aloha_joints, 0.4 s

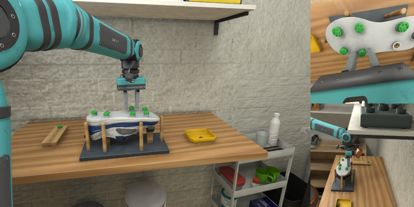R joints 9 3 95 0 81 -31, 685 -104 168, 0 0 -100, -36 93 0, 32. Camera -71 -269 398, 96 8 -27, 9 -100 1
[0.165, 0.060, 1.659, -0.002, 1.419, -0.537, 0.29]

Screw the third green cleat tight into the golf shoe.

[0.165, 0.060, 1.660, -0.001, 1.417, -1.549, 0.29]
